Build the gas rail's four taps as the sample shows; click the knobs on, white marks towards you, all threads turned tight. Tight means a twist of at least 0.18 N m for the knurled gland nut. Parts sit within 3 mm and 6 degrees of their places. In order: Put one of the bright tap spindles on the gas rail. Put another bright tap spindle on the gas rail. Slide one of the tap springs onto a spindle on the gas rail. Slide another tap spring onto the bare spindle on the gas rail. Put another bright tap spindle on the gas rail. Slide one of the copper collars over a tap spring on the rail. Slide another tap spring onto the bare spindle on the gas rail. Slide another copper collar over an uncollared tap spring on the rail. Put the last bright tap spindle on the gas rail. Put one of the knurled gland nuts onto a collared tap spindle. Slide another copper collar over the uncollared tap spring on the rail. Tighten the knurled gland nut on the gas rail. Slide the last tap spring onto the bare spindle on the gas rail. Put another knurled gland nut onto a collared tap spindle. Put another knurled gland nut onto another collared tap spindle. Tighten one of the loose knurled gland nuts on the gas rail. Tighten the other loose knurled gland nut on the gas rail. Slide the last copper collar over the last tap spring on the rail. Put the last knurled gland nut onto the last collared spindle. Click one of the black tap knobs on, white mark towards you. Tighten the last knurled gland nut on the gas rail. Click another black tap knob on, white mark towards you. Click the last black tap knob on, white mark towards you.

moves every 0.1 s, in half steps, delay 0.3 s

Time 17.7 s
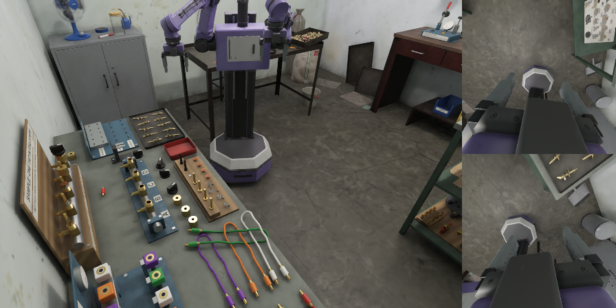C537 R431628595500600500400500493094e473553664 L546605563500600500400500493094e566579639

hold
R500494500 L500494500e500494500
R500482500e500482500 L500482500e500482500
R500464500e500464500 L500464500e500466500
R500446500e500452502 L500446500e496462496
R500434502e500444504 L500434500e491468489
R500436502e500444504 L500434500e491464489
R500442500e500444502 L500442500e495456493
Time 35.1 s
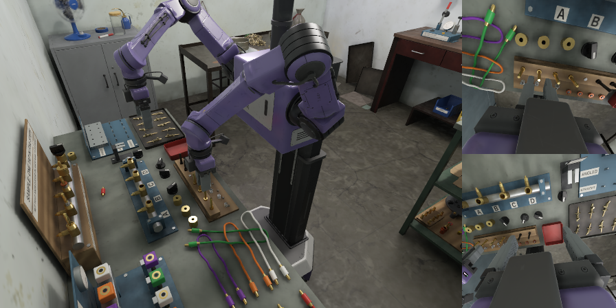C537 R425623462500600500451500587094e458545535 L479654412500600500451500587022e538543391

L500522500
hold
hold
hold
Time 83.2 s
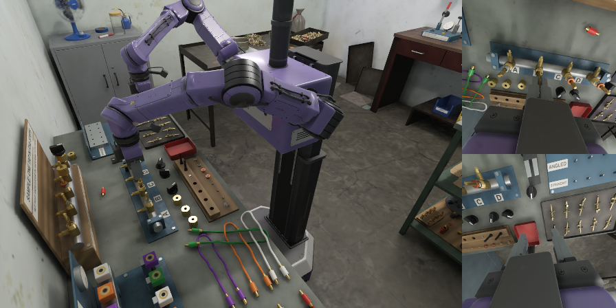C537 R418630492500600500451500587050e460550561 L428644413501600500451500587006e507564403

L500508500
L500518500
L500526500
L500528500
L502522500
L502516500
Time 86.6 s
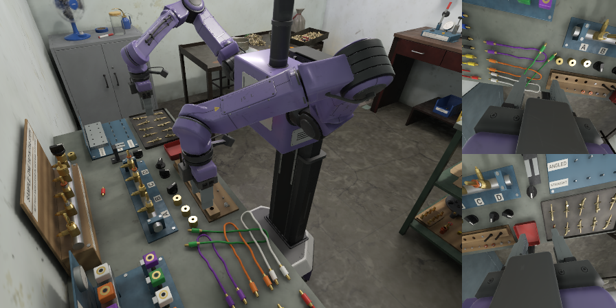C537 R418630492500600500451500587050e460550561 L483629375500600501451499587050e561546378

L502500500500500500500
hold
hold
L500500500 B500500503
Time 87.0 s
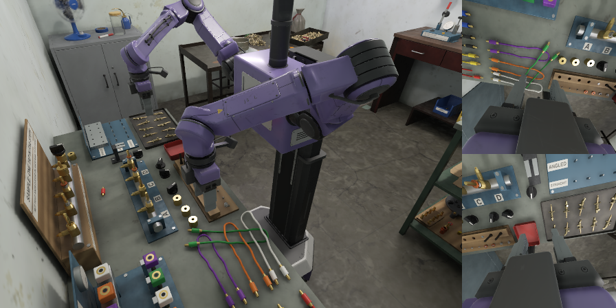C537 R418630492500600500451501587050e460550561 L484630374500600500451500587050e563546377

B500500512
B500500526
R500500498 L502500498 B500500540
B500500551
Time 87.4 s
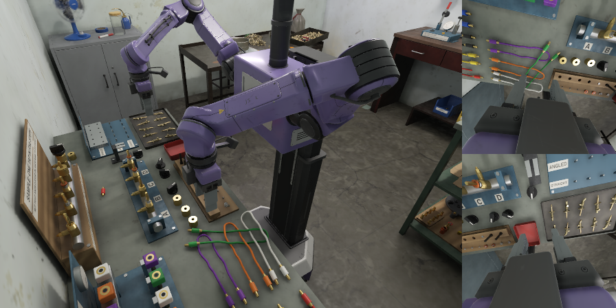C537 R418630492500600500450500587050e460550561 L485630374500600501450500587050e564546377

R503498494 L504500496 B500500560
B500500568
B500500574
R500500500 L502500500 B500500577
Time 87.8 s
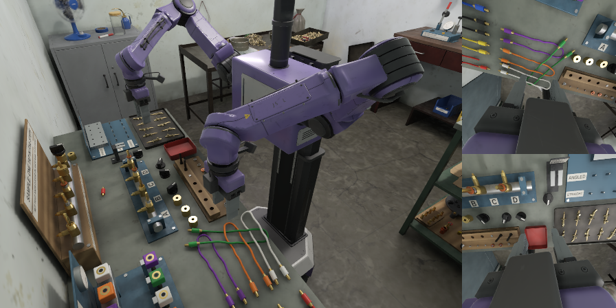C537 R419630475500600500440501580050e453550551 L500630366500600501440500580050e575546379

B500500577
B500500575
B500500570
B500500563
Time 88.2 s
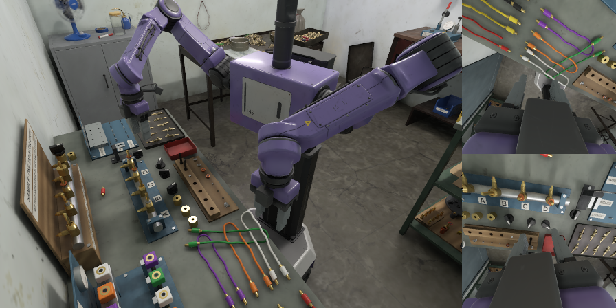C537 R425630446501600500424500565050e442550528 L528630358500600501424500565050e598546387

B500500554
B500500543
L498500500 B500500531
R498500502 L496500500 B500500517
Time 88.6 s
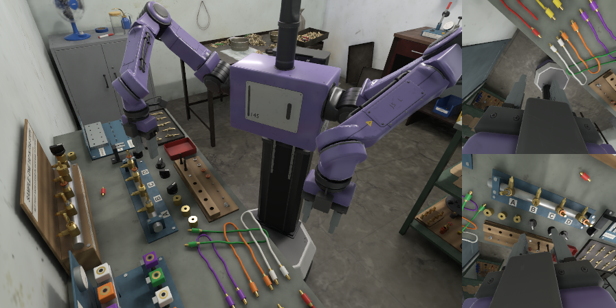C537 R436630422500600500413500548050e436550505 L555630356500600501413499548050e618547399

R498500504 B503500506
L496498502 B510500500
B515500499
L496502496 B513500499
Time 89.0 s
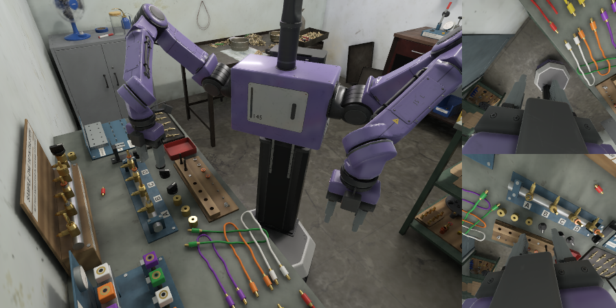C537 R442630413500600500409500541050e435550493 L565630357500600501409499541050e627547406

hold
hold
hold
hold
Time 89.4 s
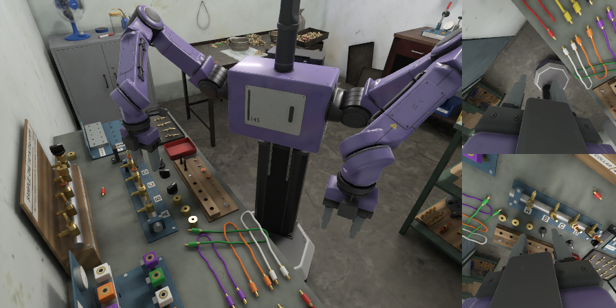C537 R439630408501600500409500541050e433550489 L562630351500600501409500541050e624546402

hold
hold
hold
hold
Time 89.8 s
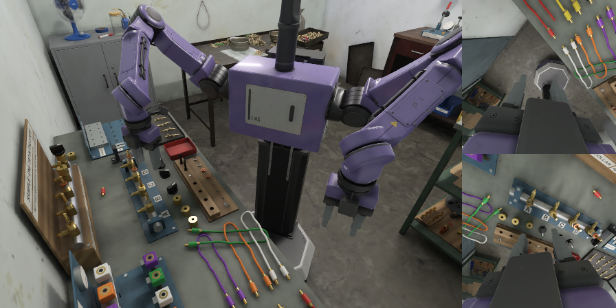C537 R439630410500600500409500541050e433550489 L562629353500600500409500542050e624546401

hold
R485486511500502500492
R466474521
R438460538500504502500
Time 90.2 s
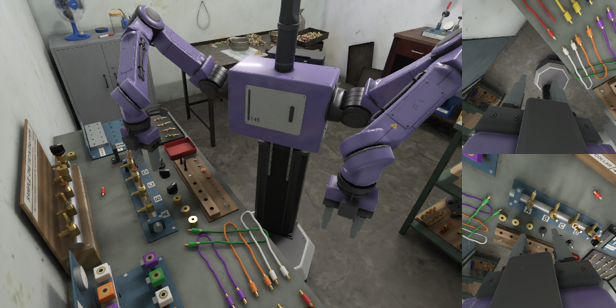C537 R439630409501600500409500541050e433550489 L562630352500600501409500542050e624546401

R418454554500504502500e487516567
R403454564500506500500e466548577
R397462568e439596580
R390474569502504500500e428630573
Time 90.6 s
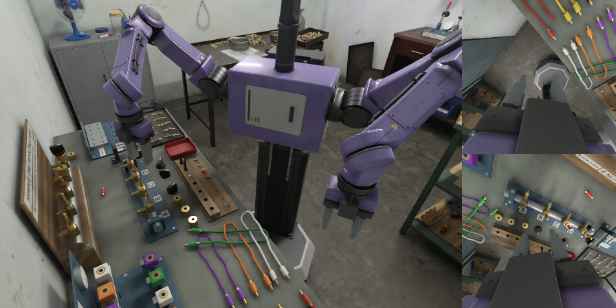C537 R433625413500600500410500543042e432551494 L562630352500600501409500541050e624546401

R386482571502504502500e438638560
R384490572502506502500e455628548
R386494573502506502500e470612537
R388498573502506502500e479600526
